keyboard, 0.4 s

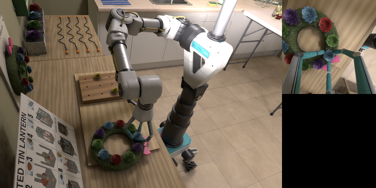R 89 710 481, 0 100 0, 95 0 30, 37, tips 0 -25 199, 22 12 198, -22 12 199. Camera 772, 10 68 72, 99 -14 0

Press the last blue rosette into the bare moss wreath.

> a1 r48 w1 z6 thumb 0 -6 1 index 7 4 1 middle -7 4 1
